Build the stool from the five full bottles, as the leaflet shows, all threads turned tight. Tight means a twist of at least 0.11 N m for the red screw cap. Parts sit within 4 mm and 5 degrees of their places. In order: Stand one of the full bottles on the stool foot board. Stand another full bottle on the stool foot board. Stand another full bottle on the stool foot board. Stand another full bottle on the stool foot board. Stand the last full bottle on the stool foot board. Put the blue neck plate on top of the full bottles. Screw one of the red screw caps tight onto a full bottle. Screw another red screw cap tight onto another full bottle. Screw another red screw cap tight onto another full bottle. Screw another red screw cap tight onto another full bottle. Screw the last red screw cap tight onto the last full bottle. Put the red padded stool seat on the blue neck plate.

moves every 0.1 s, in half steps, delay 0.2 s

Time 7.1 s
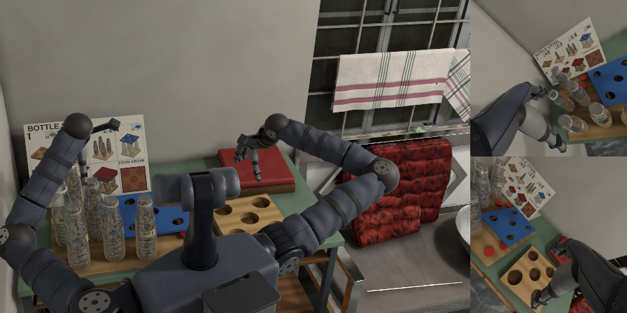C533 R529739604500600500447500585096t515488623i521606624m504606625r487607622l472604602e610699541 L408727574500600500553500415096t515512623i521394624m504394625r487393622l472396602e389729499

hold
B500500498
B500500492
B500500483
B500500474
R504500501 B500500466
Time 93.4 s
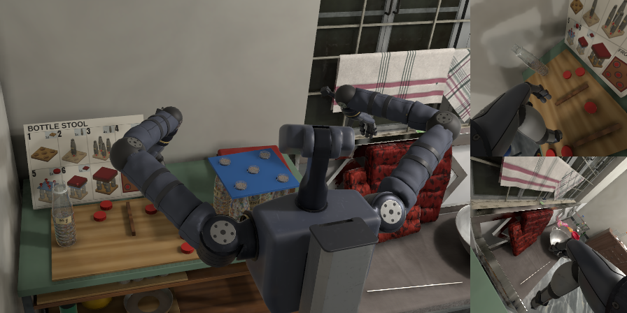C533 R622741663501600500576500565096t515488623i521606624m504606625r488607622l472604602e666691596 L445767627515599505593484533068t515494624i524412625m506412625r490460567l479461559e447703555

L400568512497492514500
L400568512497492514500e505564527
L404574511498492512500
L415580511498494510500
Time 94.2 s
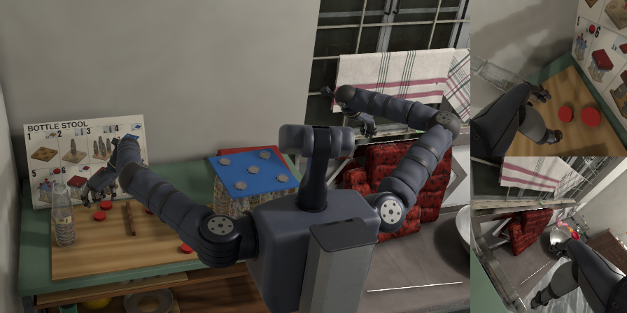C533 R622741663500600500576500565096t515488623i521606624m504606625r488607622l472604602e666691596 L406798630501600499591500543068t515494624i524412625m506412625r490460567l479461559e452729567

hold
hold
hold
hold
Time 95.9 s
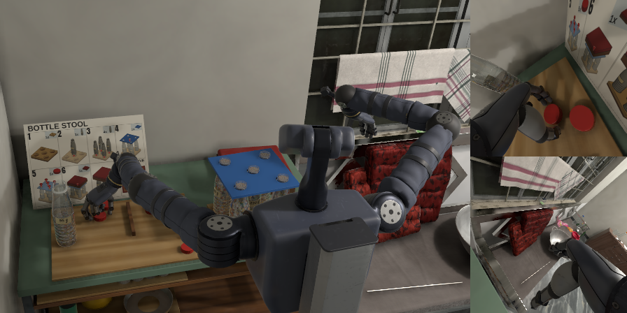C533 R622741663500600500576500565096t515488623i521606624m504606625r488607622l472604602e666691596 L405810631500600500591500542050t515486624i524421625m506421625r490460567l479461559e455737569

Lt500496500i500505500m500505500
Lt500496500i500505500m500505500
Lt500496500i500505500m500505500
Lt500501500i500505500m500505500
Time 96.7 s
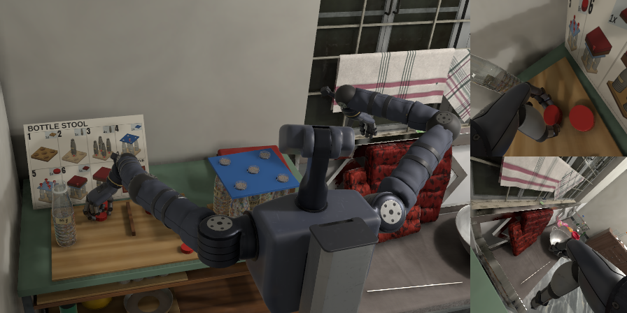C533 R622741663500600500576500565096t515488623i521606624m504606625r488607622l472604602e666691596 L405810631500600500591500542037t515481624i524429625m506429625r490460565l479461559e455738569

Lt501479495i499511497m500510497r500500497
Lt501481496r500500497l501499498
L502486500r500500497l500500498
L502464498t502480496i498511498r500500497l500500498
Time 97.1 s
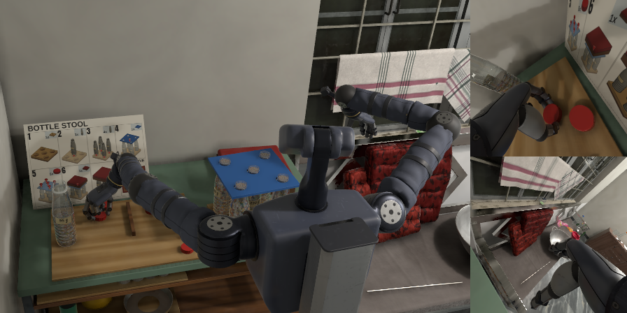C533 R622741663500600500576500565096t515488623i521606624m504606625r488607622l472604602e666691596 L405810631500600500591500542035t515480624i524429625m507429625r490460562l479461556e455738569

L511436498e480446486
L525412497t502479495r500499497l500499498
L540398493
L552398493
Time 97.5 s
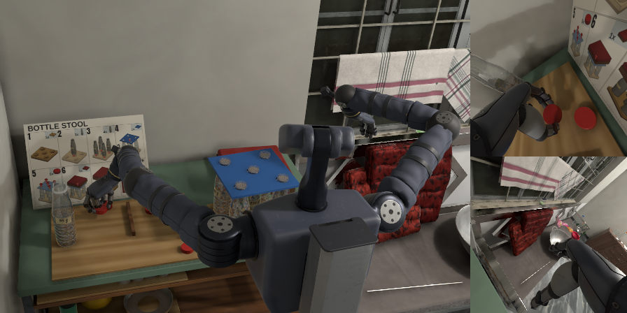C533 R622741663500600500576500565096t515488623i521606624m504606625r488607622l472604602e666691596 L408798631500600500591500542035t515480624i524430625m507430625r490460559l479460553e451727566

L558402495r500499499l500499499e493432480
L562406493
L565406492498498500500
L564406494498494498500r500499499l500499499
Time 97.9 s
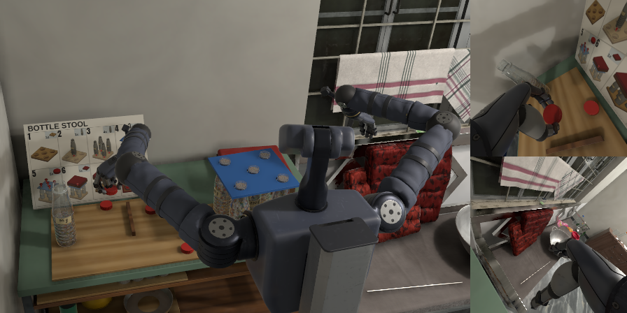C533 R622741663500600500576500565096t515488623i521606624m504606625r488607622l472604602e666691596 L420776629500600500591500542035t515480624i524430625m507430625r490459557l478459552e448712561

L566408494500490498500
L571410493500486500500e526450505
L579420492498482500500
L589432492498480498500e538456515
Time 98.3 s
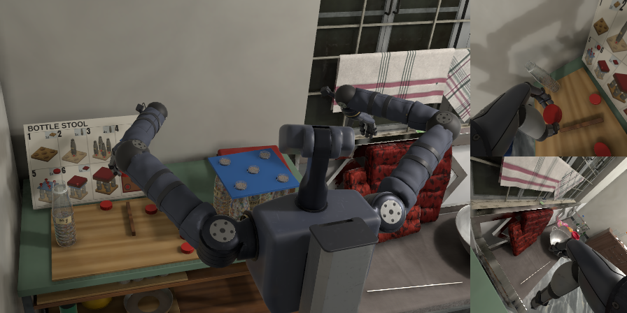C533 R622741663501600500576500565096t515488623i521606624m504606625r488607622l472604602e666691596 L435756627500600501587500549035t515480624i524430625m507430625r490458556l478458551e451701559

L599450492498480498500e542456516
L606468489498480500500e548458517
L612486488498480500500e552462518
L614496489500480498500e555464520
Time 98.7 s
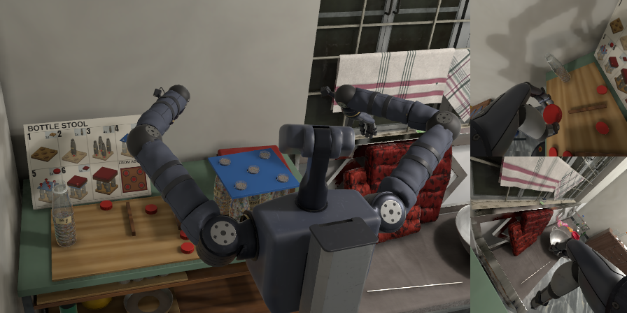C533 R622741663500600500576500565096t515488623i521606624m504606625r488607622l472604602e666691596 L455744625500600500579500561035t515480624i524430625m507430625r490458556l478458551e460692562

L601500490500484498500e549472519
L579500492498488498500e539484518
L550500495498492498500e526492513
L520502500
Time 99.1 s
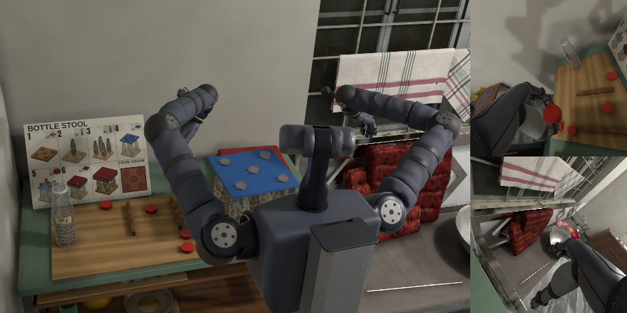C533 R622741663500600500576500565096t515488623i521606624m504606625r488607622l472604602e666691596 L477743622500600500571500570035t515480624i524430625m507430625r490458556l478458551e470686566

hold
hold
hold
B500500495
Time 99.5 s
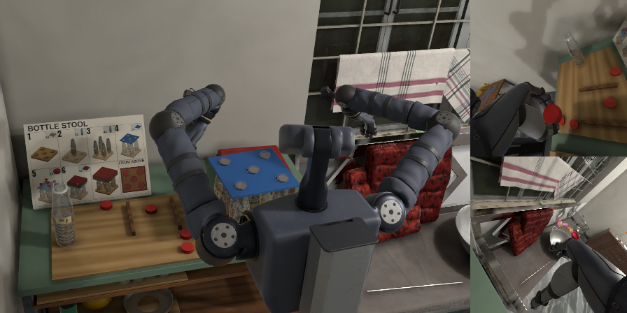C533 R622741663500600500576500565096t515488623i521606624m504606625r488607622l472604602e666691596 L479744622500600500570500571035t515480624i524430625m507430625r490458556l478458551e472685566

B500500482
R502500498 L502500500 B500500464
B500500449
R508500499 L508498501 B500500441
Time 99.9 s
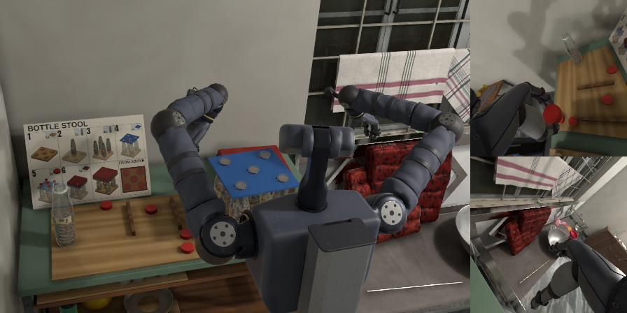C533 R630741660501600500580500560096t515488623i521606624m504606625r488607622l472604602e671691591 L485744627501600500574500567035t515480624i524430625m507430625r490458556l478458551e475685572

B500500440
R500500498 B500500447
B500500461
R494498501 L494500499 B500500480
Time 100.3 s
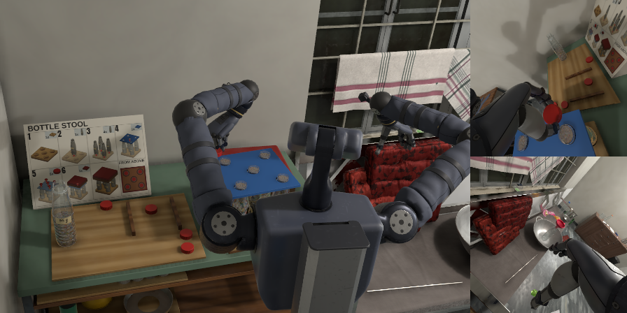C533 R657742646500600500589500546096t515488623i521606624m504606625r488607622l472604602e684692571 L509744639500600500585500553035t515480624i524430625m507430625r490458556l478458551e488685587

hold
R493500503 L494502499
R496500501
hold
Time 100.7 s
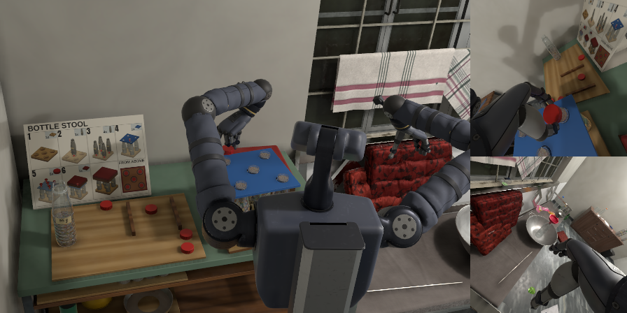C533 R661741643500600500591500542096t515488623i521606624m504606625r488607622l472604602e686691567 L512744641500600500586500550035t515480624i524430625m507430625r490458556l478458551e491685590

hold
L500528500t502476494i499512497m499510497r499499500e506498501
L496552499t502474493i499513497m499511497e507502503
L496544499m499512497
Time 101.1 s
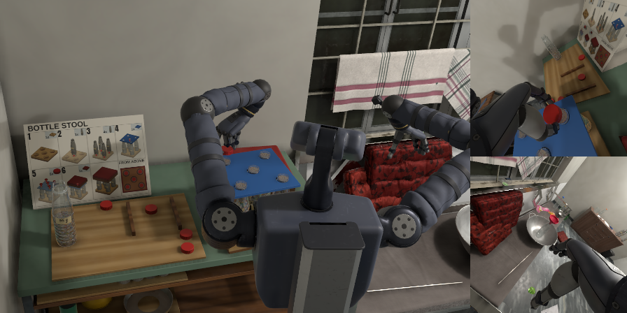C533 R661741643500600500591500542096t515488623i521606624m504606625r488607622l472604602e686691567 L512746641500600500586500550035t515480624i524430625m506430625r490458556l478458551e491685590

L500524500
L500514500m500512496
L500510498i498514496
L500506498
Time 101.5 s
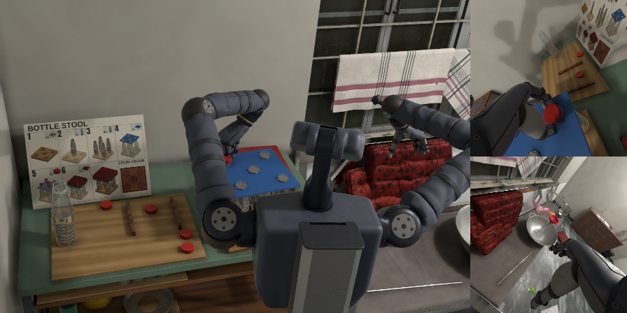C533 R661741644500600500591500542096t515488623i521606624m504606625r488607622l472604602e686692567 L512753641500600500586500550035t515479624i524430626m506430625r490457556l478458551e491687591

L500508500500504500500
L500510502500522500500
L500510500500544500500
L498510500500570500500
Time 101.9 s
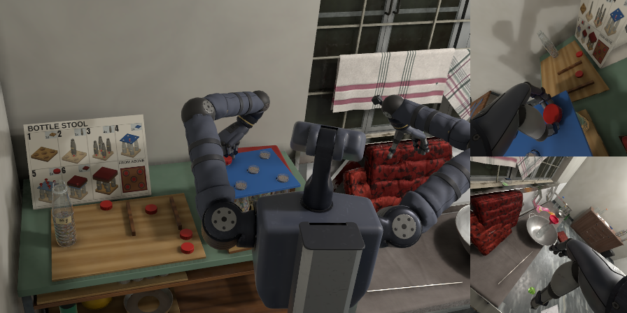C533 R661741643500600500591500542096t515488623i521606624m504606625r488607622l472604602e686691567 L512753641500600500590500544034t515480624i524430625m506430625r490457556l478458551e490686590

L498510502498590500500
L500512502498600500500
L500510502500602500500
L500510502500602500500e427500456
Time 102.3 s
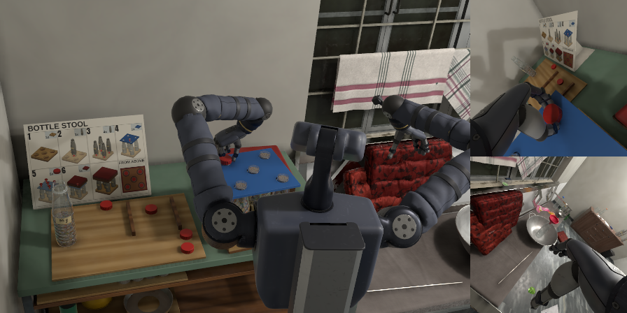C533 R661741643500600500591500542096t515488623i521606624m504606625r488607622l472604602e686692567 L512754641500600500599500484034t516480624i524430625m506430625r490457556l478458551e481683584

L500512502498602500500e423508453
L500512500498602500500e418522450
L502510500500602500500e414534449
L502512500500602500500e418544450
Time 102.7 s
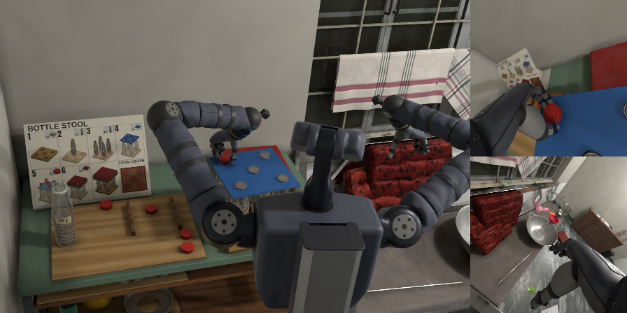C533 R661741643500600500591500542096t515488623i521606624m504606625r488607622l472604602e686692567 L512754642500600500561500420034t516480624i524430625m506431625r490457556l478458551e464685574

L500512500500602500500e427550454
L500512500500596500500e440552460
L500512500498588498500e454550473
L500510500498584500500e466554488
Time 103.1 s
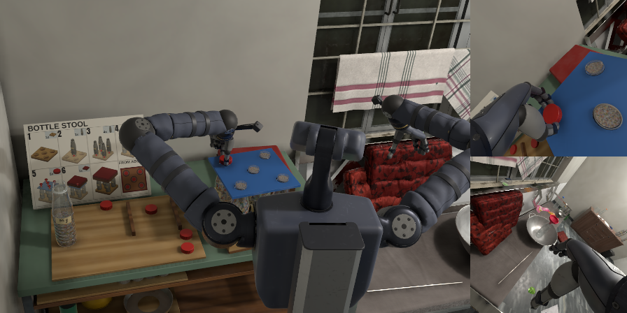C533 R661741643500600500591500543096t515488623i521606624m504606625r488607622l472604602e686691567 L512754642500600500490500400034t515480624i524430625m506430625r490457556l478458551e449694565

L500512500500582500500e471572503
L500512500500582500500e479586516
L498510500498586500500e492590531
L498512500498592500500e509570540
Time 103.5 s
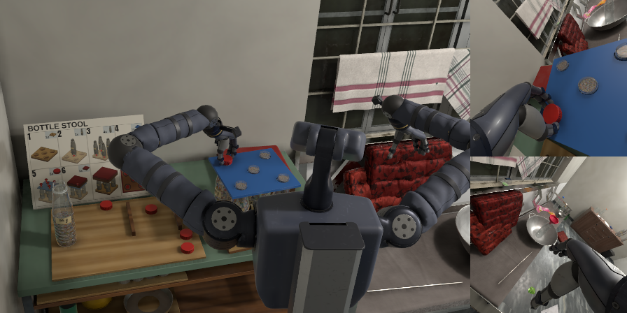C533 R661741643500600500591500542096t515488623i521606624m504606625r488607622l472604602e686691567 L513754642499600500434500425035t515480624i524430625m506431625r490457556l478458551e443708565

L500512500498596500500e525544549
L500510498498600500500e538526556
L500510498498602500500
L500512500500602500500
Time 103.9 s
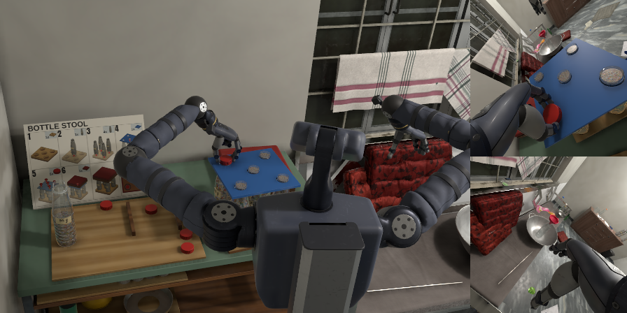C533 R661741643500600500591500542096t515488623i521606624m504606625r488607622l472604602e686692567 L512754642500600500401500486035t515480624i524430625m506431625r490457556l478458551e448718575

L500512500500602500500e571500568
L498510498498602502500e576490561
L498510498498588502500e570494552
L500510500498572502500e558498537
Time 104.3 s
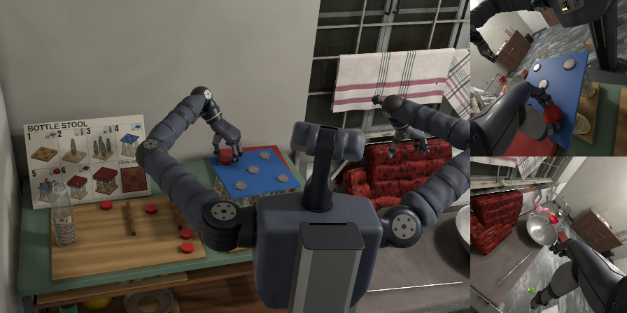C533 R661741643500600500591500542096t515488623i521606624m504606625r488607622l472604602e686691567 L512754641500600501418500558034t515480624i524430625m506431625r490457556l478458551e463718589

L500510500498564502500e552482526
L500512500500564502500e552452518
L500512500500564502500t501474493i498513497m500510497e557426509
L498510500500562502500e562422505
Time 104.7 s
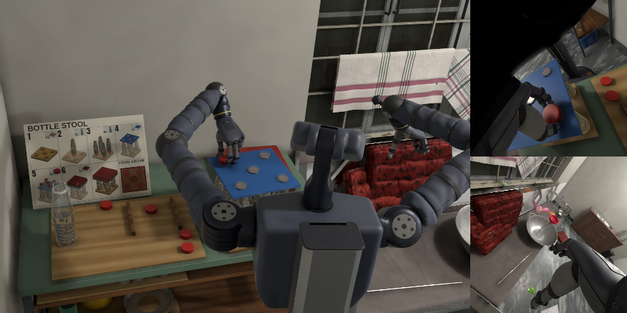C533 R661741643500600500591500542096t515488623i521606624m504606625r488607622l472604602e686691567 L513754641501600501457500590034t515480624i524430625m506431625r490457556l478458551e475712595

L498510502498560500500e562438503
L498510502498556500500e553456502
L498510502500544500500e536474503
L498510500500522500500e516490503
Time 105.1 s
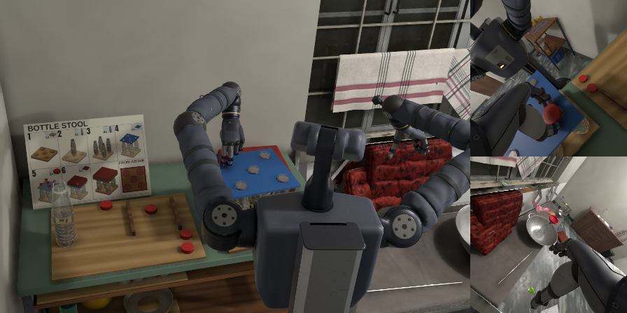C533 R661741643500600500591500542096t515488623i521606624m504606625r488607622l472604602e686691567 L513754641500600500500500600035t515480624i524430625m506431625r490457556l478458551e487698595

hold
hold
hold
L500506502t501485497i499507499m500505499
L500502502t500499500i500501500m500501500
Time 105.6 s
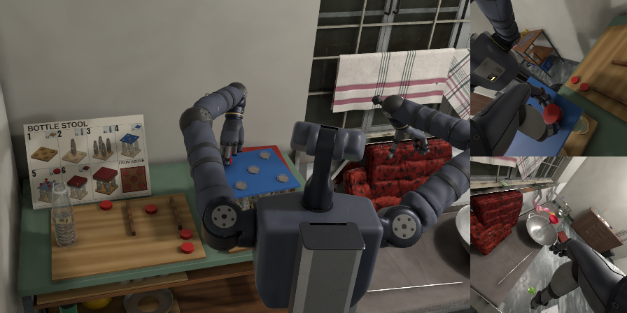C533 R661741643500600500591500542096t515488623i521606624m504606625r488607622l472604602e686691567 L512754641500600500510500600035t515480624i524430625m506431625r490457556l478458551e489696595

L498498500t500501500i500499500m500499500e506492499
L498496500500494500500t500502500i500498500m500498500e506490499
L500496500500476500500t500503500i500496500m500496500e489506502
L502498500500456500500t500506500i500492500m500492500r500501502l500501501e469522500
L498500502500428500500t500506500i500492500m500491500r500503503l500502504e442538495
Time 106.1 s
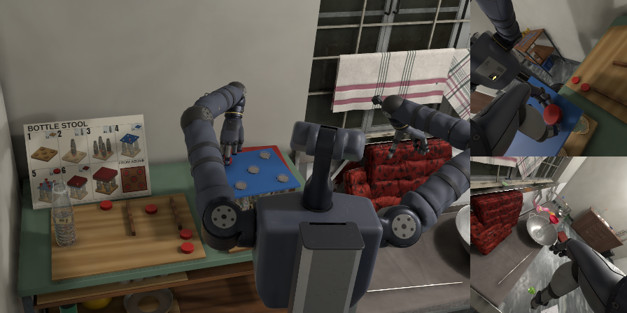C533 R661741643500600500591500542096t515488623i521606624m504606625r488607622l472604602e686691567 L513753641500600500502500600041t515483624i524427625m506428625r490457556l478458551e489696595

L498500502500404500500t500503500r501503504l501503504e420538481
L498500500500394500500r500501506l501501505e411528467
L500500498500392500500e404526456
L500498498500392498500r500500502l500500503e401528443
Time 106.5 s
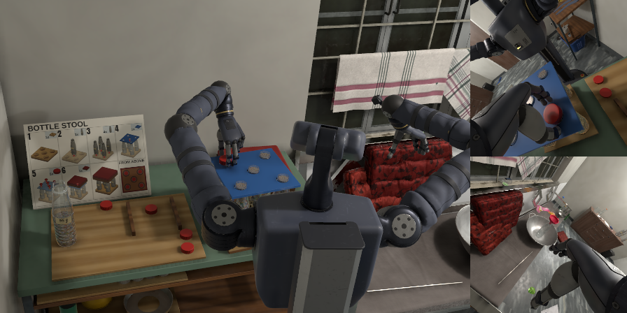C533 R661742644500600499591500543096t515488623i521606624m504606625r488607622l472604602e686691567 L512754642499600500440499580054t515488624i524419625m506419625r490460561l478461555e474703592

L500498500500392498500r500500502
L498498502502392498500r500500502l500500502
L500498500502394498500r500500502e435480423
L500498498502398498500l501500501
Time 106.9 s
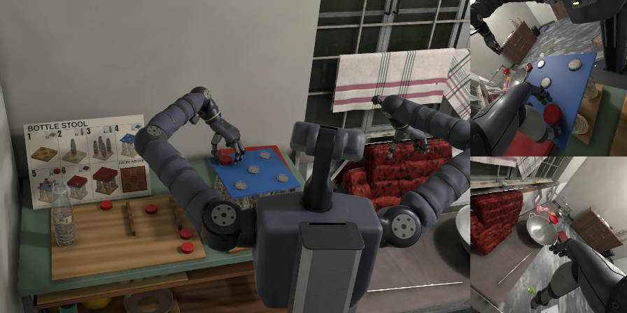C533 R661741644500600499591500542096t515488623i521606624m504606625r488607622l472604602e686692567 L512754642499600499401499511054t515488624i524419625m506419625r490460565l478461558e454706578

L500498498502400500500e467462435
L500500500502408500500
L502500500502416498500e504440458
L500500500500420498500
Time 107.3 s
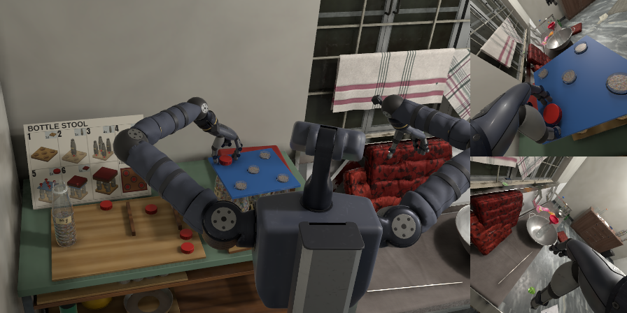C533 R661741643500600500591500542096t515488623i521606624m504606625r488607622l472604602e686691567 L512753642499600500420499440054t515488624i524419625m506419625r490460566l479461559e447698565

L500498500500426500500e539418479
L500498498500430500500e545428490
L500500498500430500500e536456503
L500500500500422502500e525486519
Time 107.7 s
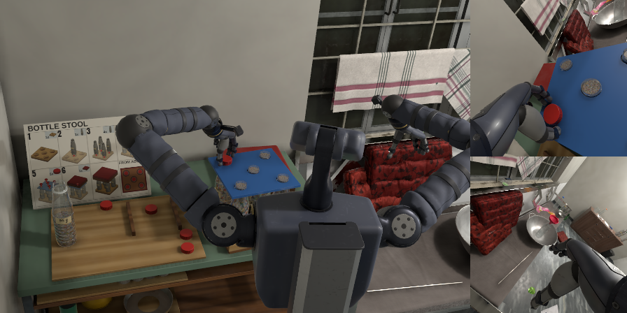C533 R661741643500600500591500542096t515488623i521606624m504606625r488607622l472604602e686691568 L512753642500600500464500407054t515488624i524419625m506419625r490460566l479461559e454682560

L498500502500416502500e522502535
L498500502500408500500e525514549
L500500500500400500500e535524565
L502500500500394500500
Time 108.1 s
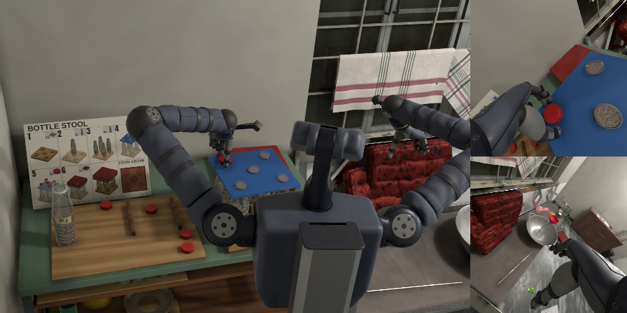C533 R661741643500600500591500542096t515488623i521606624m504606625r488607622l472604602e686691568 L512753642500600500526500403054t515488624i524419625m506419625r490460566l479461559e459682566

L502500500500392500500
L502500498498392502500
L501502496498392502500
L501502496498392500500
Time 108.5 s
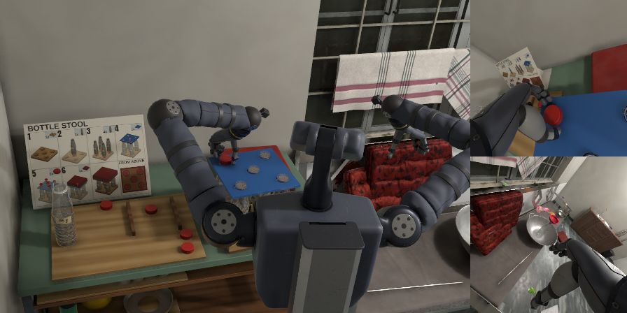C533 R661741643500600500591500542096t515488623i521606624m504606625r488607622l472604602e686691568 L512753642500600501588500452054t515488624i524419625m506419625r490460566l479461559e474682579

L500502498496392499500e574510542
L500502498496404499500
L502498498500426500500
L502500498500454500500
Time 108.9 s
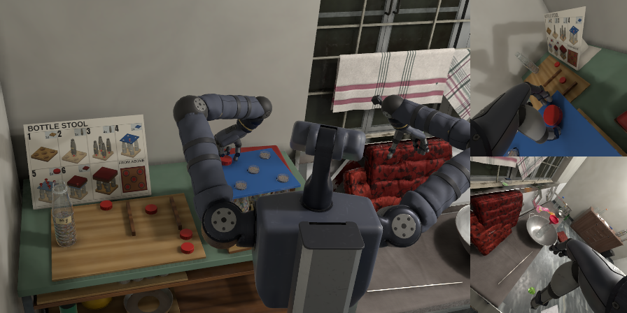C533 R661741644500600500591500542096t515488623i521606624m504606625r488607622l472604602e686691567 L512753642500600500596500528054t515488624i524419625m506419625r490460566l479461559e488684588

L500500498498480500500
hold
hold
L500500500
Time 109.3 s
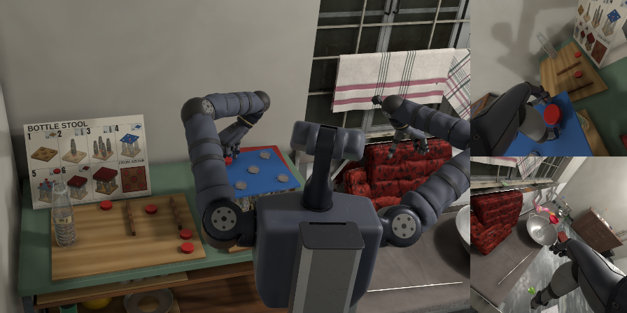C533 R661741643500600500591500542096t515488623i521606624m504606625r488607622l472604602e686691567 L512753641500600500588500548054t515488624i524419625m506419625r490460566l479461559e491687591

Lt500495500i500505500m500505500
hold
L500500502t500495500i500505500m500505500
Lt500496500i500505500m500505500
Lt500496500i500505500m500505500
Lt500496500i500505500m500505500
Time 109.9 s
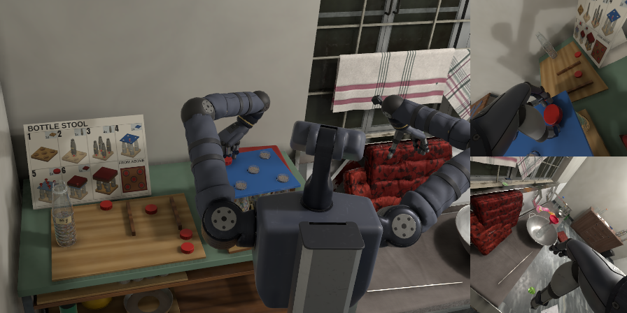C533 R661741643500600500591500542096t515488623i521606624m504606625r488607622l472604602e686691567 L512753642500600500588500547044t515483624i524425625m506424625r490460566l479461559e491687591

Lt500499500i500501500m500505500
L500502498t500493499i499503499m500503499
L500504500502512500500t501480496i499509498m500508497r500499498l500500498
L500506500502532500500t503468490i498515496m500513495r500500497e494486489
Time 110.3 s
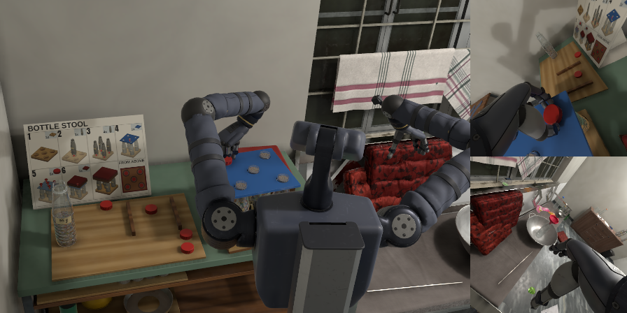C533 R661741643500600500591500542096t515488623i521606624m504606625r488607622l472604602e686691567 L512754641500600500588500547038t515481625i524428625m506429626r490460566l479461559e491687591

L500506500500556500500t503467489i498517496m500514495r500500497l501500497
L498508500500580500500t503467488i498518495m499516494r500500497
L498508502500596498500t502468489i498519495r500500497l501499498e450480464
L498510502498602498500r500500497l500500498e438488460
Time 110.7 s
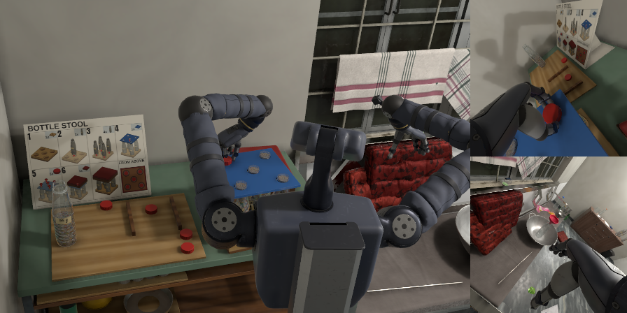C533 R661742643500600500591500542096t515488623i521606624m504606625r488607622l472604602e686691567 L512754642500600500600500509034t516478624i524429625m506429625r490460562l479461556e486683587

L498510500498602500500r500500497l500500498e417516464
L500510500500600500500
L500510502500600498500t502467489i498518495r500499497l500499498
L500510502498602500500
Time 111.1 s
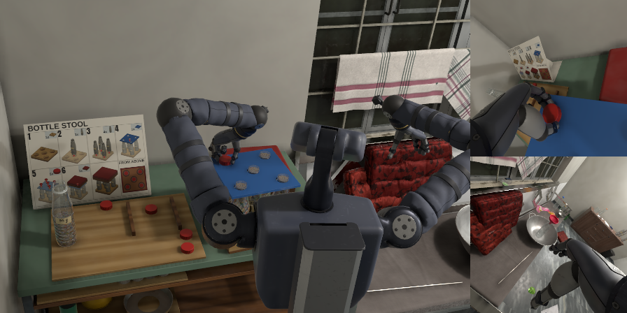C533 R661741643500600500591500542096t515488623i521606624m504606625r488607622l472604602e686692567 L512754642500600500578500438034t516478624i524429625m505430624r490460559l479460554e470684578

L498512500500602500500e418540448
L500512500500600498500r499499499l500499499e426544450
L500512500498596500500e437550458
L500514502498592500500e451550469
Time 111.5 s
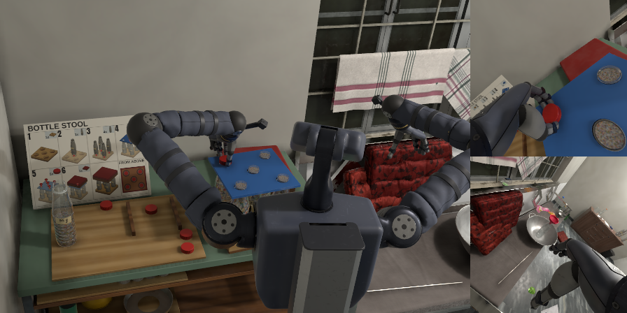C533 R661741643500600500591500543096t515488623i521606624m504606625r488607622l472604602e686691567 L512754642500600500514500401033t515478624i524430625m505430624r490459557l478459552e453692568

L498516502498586500500r500498499l500499499e463548481
L500516500500582500500e472554495
L500518502498582498500e476574508
L498520502498584500500e488580522
